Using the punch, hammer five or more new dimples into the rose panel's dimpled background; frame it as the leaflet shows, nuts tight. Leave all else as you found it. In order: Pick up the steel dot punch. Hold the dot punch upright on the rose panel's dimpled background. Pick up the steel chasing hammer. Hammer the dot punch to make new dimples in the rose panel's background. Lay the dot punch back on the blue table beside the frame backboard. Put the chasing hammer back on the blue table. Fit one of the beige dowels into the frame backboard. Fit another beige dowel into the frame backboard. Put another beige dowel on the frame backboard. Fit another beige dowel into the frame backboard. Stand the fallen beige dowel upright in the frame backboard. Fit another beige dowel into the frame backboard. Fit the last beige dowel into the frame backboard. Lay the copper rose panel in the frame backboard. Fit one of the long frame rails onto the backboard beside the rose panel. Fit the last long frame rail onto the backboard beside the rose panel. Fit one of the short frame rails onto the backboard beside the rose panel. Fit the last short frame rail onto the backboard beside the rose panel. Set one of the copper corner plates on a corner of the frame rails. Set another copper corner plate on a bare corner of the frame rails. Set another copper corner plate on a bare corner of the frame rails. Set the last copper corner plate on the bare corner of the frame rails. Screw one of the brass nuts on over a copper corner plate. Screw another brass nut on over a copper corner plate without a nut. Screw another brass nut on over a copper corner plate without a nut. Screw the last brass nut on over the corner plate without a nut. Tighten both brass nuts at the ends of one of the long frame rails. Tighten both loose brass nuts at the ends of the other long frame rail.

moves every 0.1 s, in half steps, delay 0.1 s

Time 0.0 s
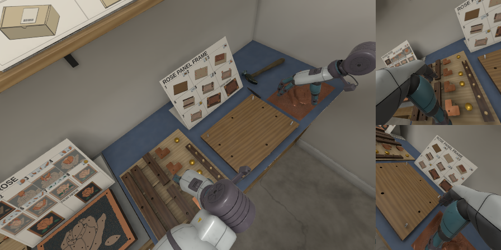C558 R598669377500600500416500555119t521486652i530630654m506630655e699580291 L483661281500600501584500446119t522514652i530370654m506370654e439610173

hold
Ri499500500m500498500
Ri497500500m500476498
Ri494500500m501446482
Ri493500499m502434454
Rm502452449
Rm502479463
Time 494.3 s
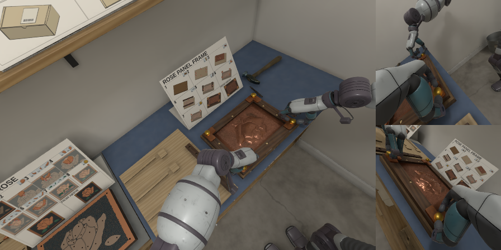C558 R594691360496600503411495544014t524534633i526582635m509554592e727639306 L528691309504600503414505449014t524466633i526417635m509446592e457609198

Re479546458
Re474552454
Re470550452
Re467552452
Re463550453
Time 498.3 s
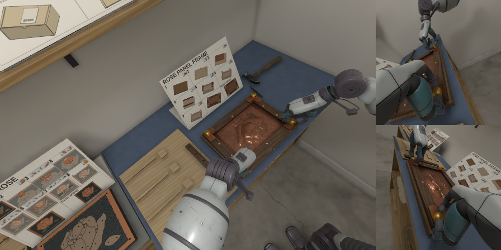C558 R594691360496600501403496525008t524537633i526578635m509554582e716654294 L528691308503600505426505433009t525463633i527422635m509446582e457609194

R502502499503576500500m500501498 L501500504499574498500
R500502497502582499500 L502500503497582500500
R500502497502586499500e399580386 L502500503497588500500
R500502497502592499500m500501499 L504500502497592500500
R500502497502596499500e372558410 L504500502498596501500e525502608
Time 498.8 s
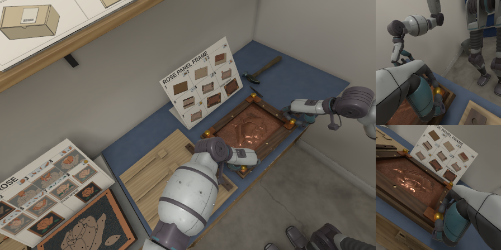C558 R595691360496600504445495584009t524537632i526578634m509555580e695673266 L529691308505600502400505500009t525463633i527422635m509445579e460612215

R500502497500598497500 L504500502498598501500
R500502497502600496500e345534437 L506500501497600502500e534492611
R498502497502606496500 L504500499497606502500
R498502497499610496500t501505499e335508477 L503500498497610502500t500495499e538484603
R498500497499578496500t500502500i500499500e395500505 L503500498497578502500t500498499i500502499
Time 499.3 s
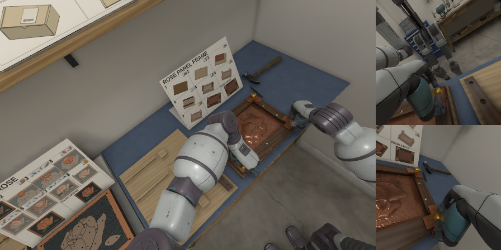C558 R595691359500600505536495593009t524537632i526578634m509556579e655681251 L529691308504600498441504581009t525463633i527422634m509445579e469610242

Rt501500500i500501500 L503500500t500500499i500499500
R500502500500470497500t501499500 L503500500500470503500t500501500
R502502503500418497500t501499500i500501500e631498520 L501500502500416503500t500501500i500499500e476512436
R502502503502394499500t500498500i500501500 L498500501499394498500t500502500i500499500
R502498503501394502500t499498500i500502500e672472555 L498500501500396497500t501502500i500498500
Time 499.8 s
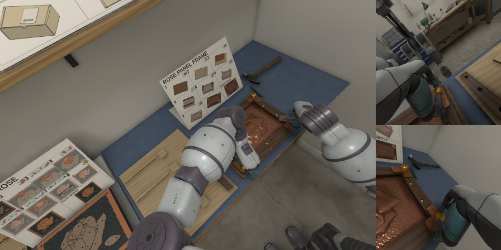C558 R595691359502600505521494598012t525535633i526579635m509556579e672679257 L529691308502600497429504571012t524465633i527420635m509445579e466611234

R501498502500398503500t499498499 L498500501500400497500i500498500e466504393
R500500503498402504500 L497500502502400499500t500501500i500499500
R498498504498404504500t500501500i500501500m500499505 L496498501503404498500t500501500
R498500501498408504500t500501501m500500507 L496502498503408498500m500500501e477490398
R498498501498412504500m500500507 L494500499503412498500t499500500i499499500m500501507
